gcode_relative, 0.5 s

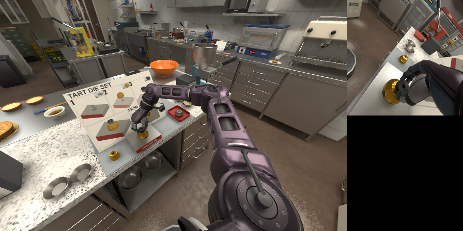R 522 -218 88, 0 0 -100, 14 99 0, 23, tips 13 21 104, 20 57 105, 5 57 104, -8 34 54, -18 33 49. Base. Head -43 41. Camera 114 -61 530, 56 -51 -65, -68 -74 0

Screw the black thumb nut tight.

G91 G1 X-1.5 Y0.3 Z-0.5 A0.0 B0.4 C-46.4 S7.0
M100 (thumb) 1.1 4.0 -3.0
M100 (index) -0.1 -4.3 -2.4
M100 (middle) 0.2 -5.6 -2.7
M100 (ring) 0.0 0.0 -2.8
M100 (little) -0.3 0.3 -2.3
